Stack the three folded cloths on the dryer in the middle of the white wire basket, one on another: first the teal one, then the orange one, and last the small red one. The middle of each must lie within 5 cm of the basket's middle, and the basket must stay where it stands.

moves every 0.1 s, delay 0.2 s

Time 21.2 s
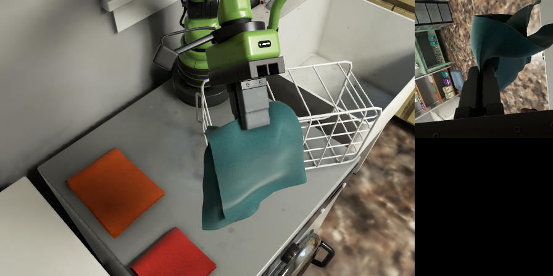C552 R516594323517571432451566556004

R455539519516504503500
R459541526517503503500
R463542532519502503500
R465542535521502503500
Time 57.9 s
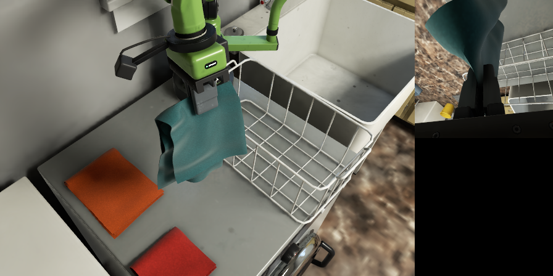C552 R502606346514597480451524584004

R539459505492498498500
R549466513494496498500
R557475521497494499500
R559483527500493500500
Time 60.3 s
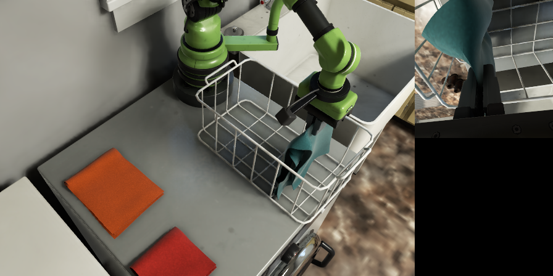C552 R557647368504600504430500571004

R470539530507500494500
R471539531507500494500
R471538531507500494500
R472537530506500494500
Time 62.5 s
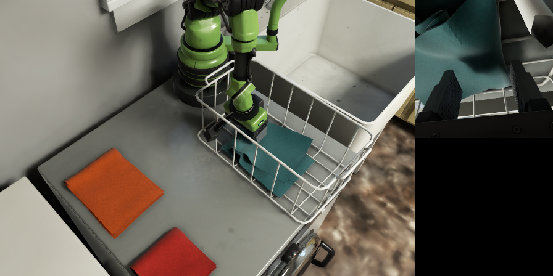C552 R529681396521596520430500571061

R487438492502498500500
R476442486503496500500
R466448481504496500500
R456457477503496501500
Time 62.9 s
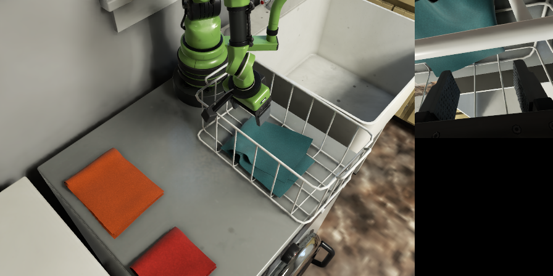C552 R527661394521595522429500570067

R448467476501497502500
R441482478499497503500
R437496481497498504500
R435509484495499504500
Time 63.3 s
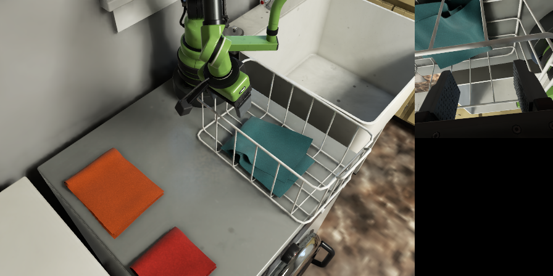C552 R513647386519595525426498567067

R434517487494500504500
R434521489493501505500
R435524490493501505500
R436525490493501505500
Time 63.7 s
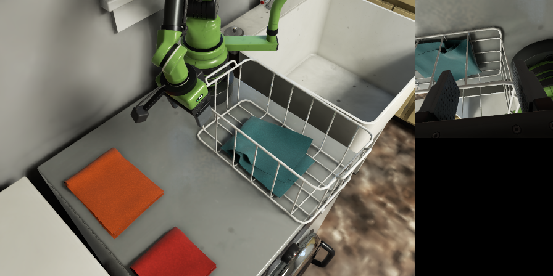C552 R491649380516597520426499567067

R436526490494501505500
R436526491494501505500
R436526491493501505500
R436527491493501504500
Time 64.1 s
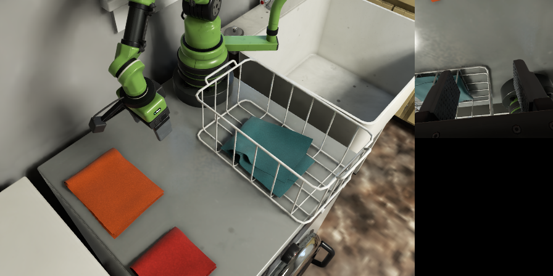C552 R469658377511599512427500568067

R436528491493501504500
R438530492493501504500
R442530493493501504500
R453528494494501504500
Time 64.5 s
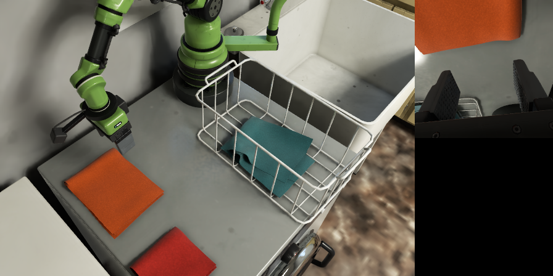C552 R448667373508600504428503569067

R464523495495501503500
R479515497
R490508498498500502500
hold
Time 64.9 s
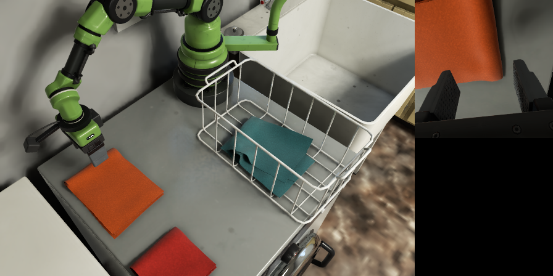C552 R433675371505600498428505570067

R499501500
hold
hold
R500511499
R500522499
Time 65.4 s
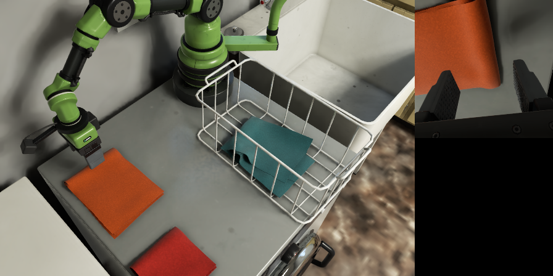C552 R431677371503600497428505569067

R501531499
R501533500
R501529500
R501522499500500500482
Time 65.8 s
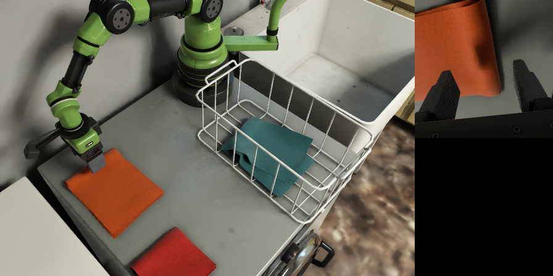C552 R431682371503600497428505569067

R503513497
R505506495500500500472
R506503494
R507503494500500500490
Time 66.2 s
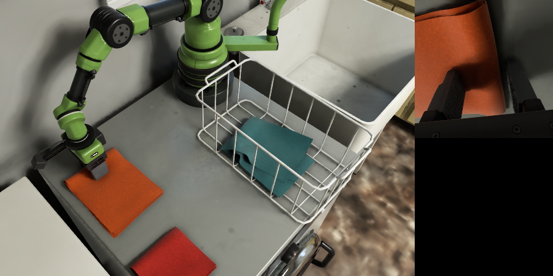C552 R432690370503600497428505569049

R507503494500500500490
R507503494500500500490
R507503494500500500490
R507503495501500500490
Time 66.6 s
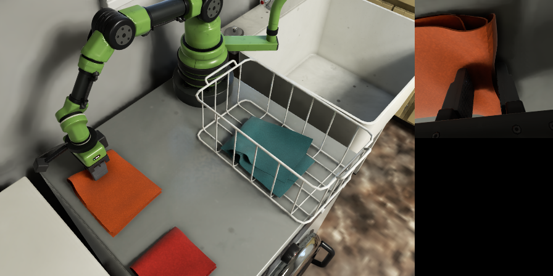C552 R434690368503600496428505569030

R505503497501500500490
R503504499501500500493
R502504500500500500494
hold
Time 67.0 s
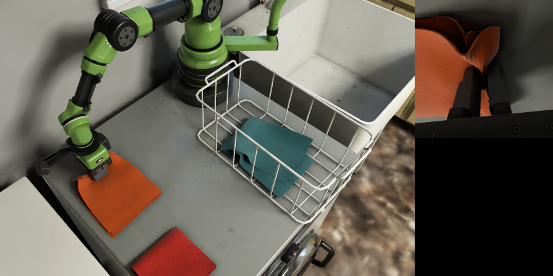C552 R435690366503600496428505569013

hold
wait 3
R506493498
R512481495501501499500
R519464490
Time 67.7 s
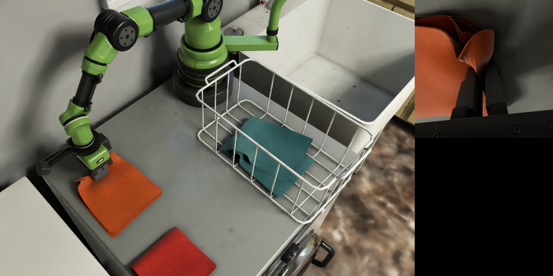C552 R436690366503600496428505569008

R523452488500501499500
R528445486500501499500
R531443486500502499495
R534443486500502499500
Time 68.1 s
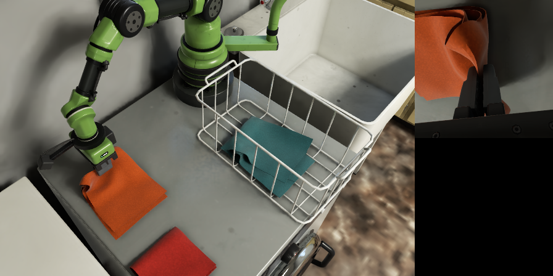C552 R442678363503600497429505570005

R535443486
R537444486500501498500
R537445486499501498500
R537446487499502498500
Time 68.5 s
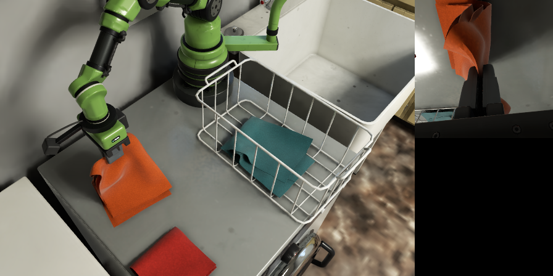C552 R454659358504600496430505571004

R536448488
R531456489499502498500
R524467492
R514480495
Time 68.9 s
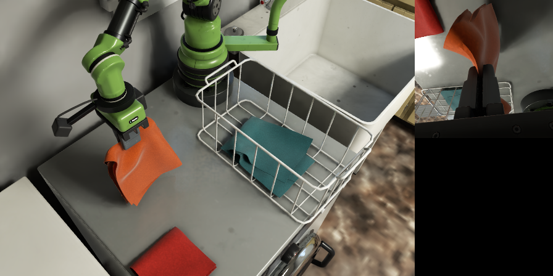C552 R466640354505600495432507573004

hold
hold
hold
hold
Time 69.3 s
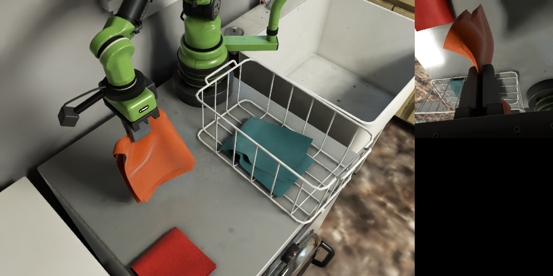C552 R471633352507600495432508573004

hold
R508490498
R516479495499501499500
R527464492498501499500
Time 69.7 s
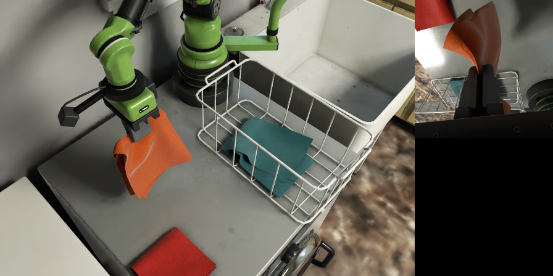C552 R471633352507600495432508573004

R534455490497501498500
R540448490497501497500
R543447491496502497500
R545447493495502497500
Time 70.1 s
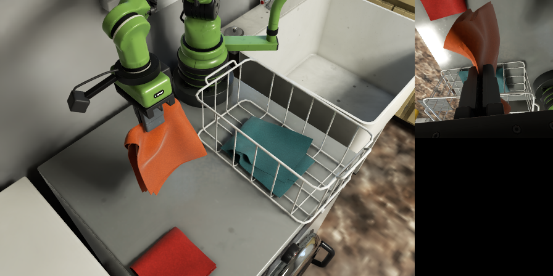C552 R480621350508599492433511574004

R548448496494501497500
R551451499494501496500
R555456504494500496500
R558464509495500496500
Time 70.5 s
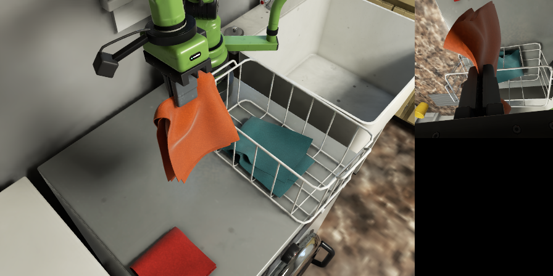C552 R496603348510599487435517574004

R561471514496499497500
R563478519
R564484522499498499500
R565491526501497500500
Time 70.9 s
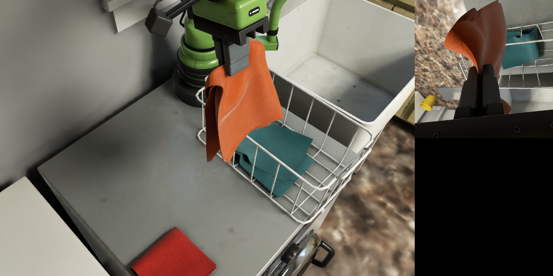C552 R515591351514597481436523573004

R564497528502497500500
R564505528503497501500
R562513525504497501500
R557527517505497503500
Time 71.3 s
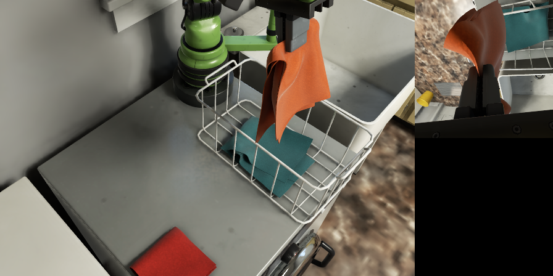C552 R537588361514597482434523571004

R550540508506498504500
R538553498507499506500
R527561491508499506500
R517566486507500506500
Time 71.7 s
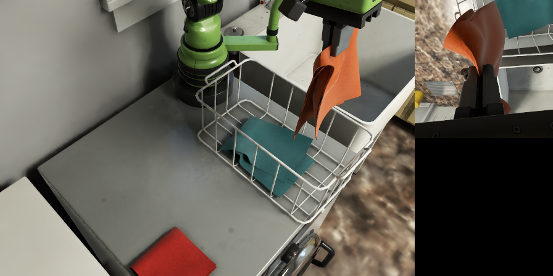C552 R556597366510599488431516570004

R510568485507500506500
R505568487506500505500
R501567491505500504500
R495562500
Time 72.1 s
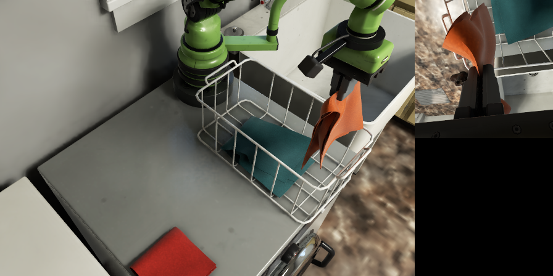C552 R562619362503600497430504571004

R489557509502500500500
R481549519503501498500
R474542525504501496500
R469538530504501496500
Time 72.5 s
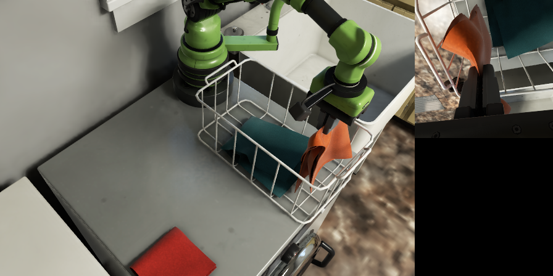C552 R560641363500600501429500571004

R467536532505500495500
R467536533505500496500
R467536532505500496500
R467536532505500496500
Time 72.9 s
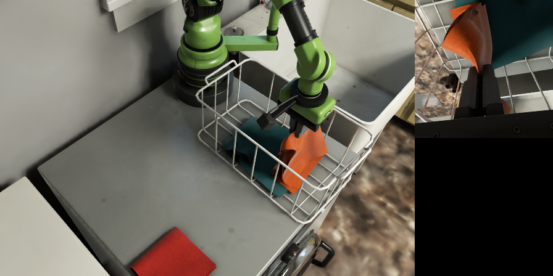C552 R550654372506600506430500571004

R467536532505500496500
R469535530504500496500
R472534528503500497500
R475533525
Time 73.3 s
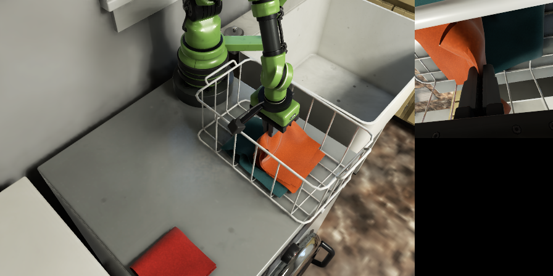C552 R539666383512599511430500571004

R478531523
R482529518
R487525514500500501540
R492518509500500501540
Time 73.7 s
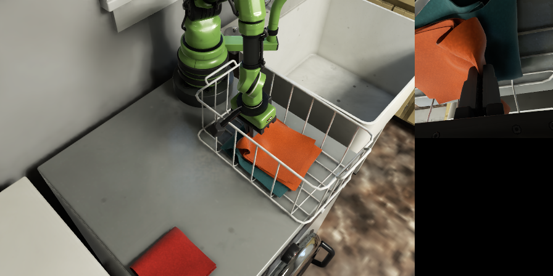C552 R530678391514598513430500572004

R495509505500500501540
R498503501500500500522
hold
hold
